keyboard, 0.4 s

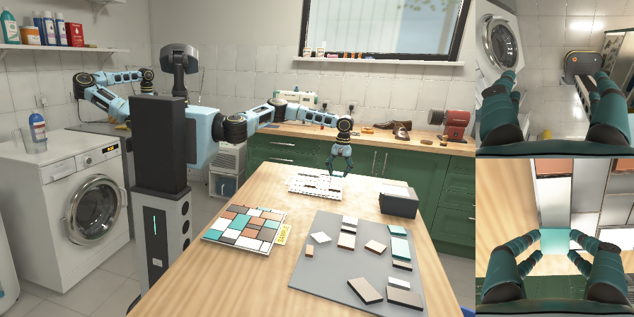R 466 480 1252, 0 100 0, -92 0 38, 40, tips 19 -27 130, 19 29 130, -19 28 130, -19 -28 130. L -470 324 1580, -1 100 0, 94 1 -35, 112, tips 19 66 131, 19 -66 131, -19 -66 131, -19 66 131. Base. Camera 522, 1 32 95, 100 -3 0

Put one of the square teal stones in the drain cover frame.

R> f5 w5 q1 x15
